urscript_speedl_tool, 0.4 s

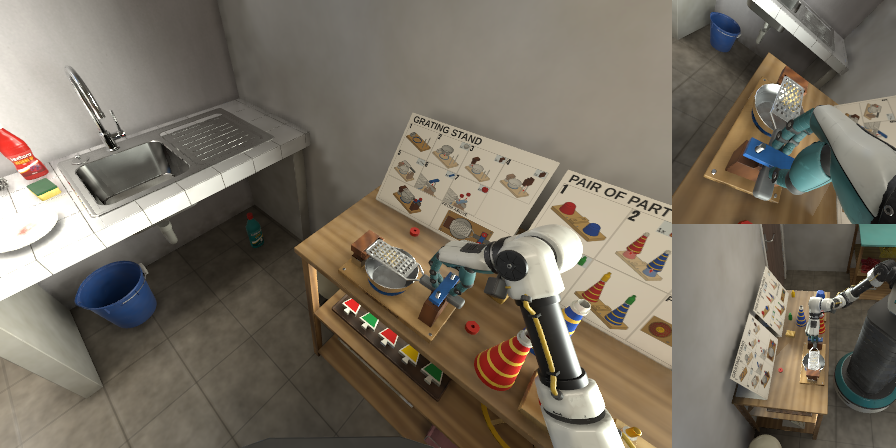R 233 534 358, -4 100 0, -67 -2 74, 22, tips 14 25 125, 26 61 127, 6 63 126, -10 43 56, -22 42 51. Base. Head -1 43. Camera 657, 0 70 71, 100 0 0

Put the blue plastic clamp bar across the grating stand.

speedl(in_tool([0.000, 0.000, 0.000, 0.00, 0.00, 0.00]), a=5)
rq_move(149)
set_thumb([0.002, -0.013, -0.003])
set_index([-0.002, 0.030, -0.003])
set_middle([0.000, 0.024, 0.001])
set_ring([0.001, -0.004, 0.014])
set_little([-0.001, -0.002, 0.010])
set_base([0.000, 0.000, 0.000])
set_head([0.00, 0.00])
